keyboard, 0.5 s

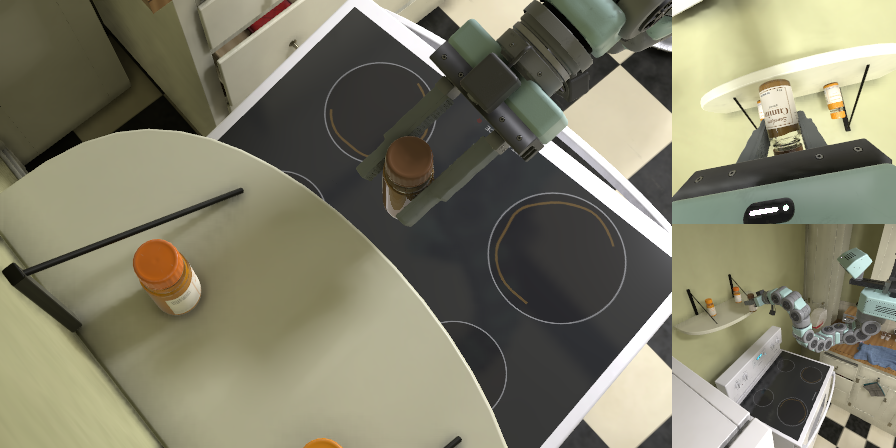R 23 799 301, -73 37 -57, 62 0 -79, 42. Base. Camera 2479, -3 95 32, 100 3 0

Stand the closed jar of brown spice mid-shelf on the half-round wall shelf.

> a70 f2 s92 k1 q4 x10
